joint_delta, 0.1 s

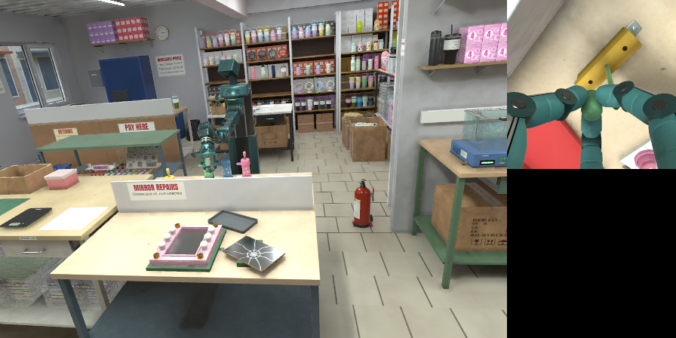R joints 10 65 59 12 -85 164, 706 -84 213, 1 -1 -100, -99 -16 -1, 10, tips 0 -12 151, 11 6 151, -12 7 151. Torso joints 656. Base. Camera 2378 370 827, -93 -11 -35, -9 99 -9

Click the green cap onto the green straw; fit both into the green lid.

R501458608500435512526t497529479i460487468m542475452
